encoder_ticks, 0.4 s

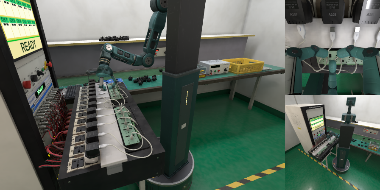R joints -72 10 105 33 -91 131, 141 387 186, 0 0 -100, 63 -78 0, 22, tips 0 -19 137, 17 10 136, -17 10 137. Torso joints 791. Base. Camera -684 745 540, 72 -56 -41, -62 -79 -2
1227,2167,3241,2419,1018,3536,22,0,-19,137,17,10,136,-17,10,137,791,0,0,2048

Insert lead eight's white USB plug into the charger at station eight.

1240,2195,3145,2445,1045,3508,22,0,-19,137,17,10,136,-17,10,136,791,0,0,2048
